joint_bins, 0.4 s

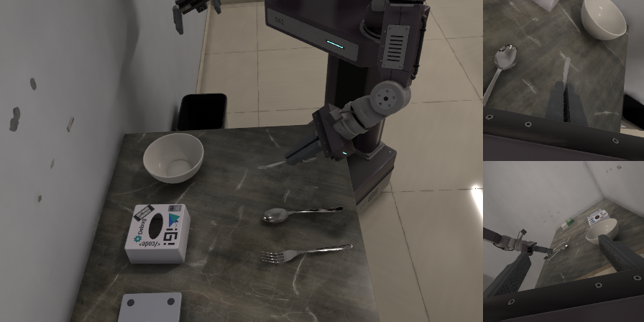R joints 53 41 130 72 89 31, 385 -207 223, 59 80 -7, 73 -57 -38, 110. L joints 32 46 104 71 49 61, 509 245 82, 47 -55 -69, -55 -79 26, 4. Torso joints 574. Camera 1004 676 802, -42 -53 -74, -72 69 -8

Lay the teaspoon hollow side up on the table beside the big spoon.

128 128 128 128 128 128 255 143 157 113 123 133 111 0 128
